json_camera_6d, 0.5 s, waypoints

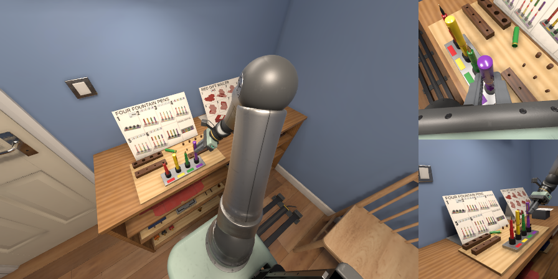R -63 46 720, -70 51 49, -4 -71 70, 16. Base. Camera 690, 0 -70 -71
{"arm": {"position": [-0.063, 0.046, 0.720], "rotation": [-0.708, -0.477, -0.520, -0.035, -0.712, 0.701], "gripper": 0.016}, "base": [0.000, 0.000, 0.000]}

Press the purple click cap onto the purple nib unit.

{"arm": {"position": [-0.064, 0.052, 0.726], "rotation": [-0.725, -0.474, -0.501, -0.034, -0.701, 0.712], "gripper": 0.009}, "base": [0.000, 0.000, 0.000]}
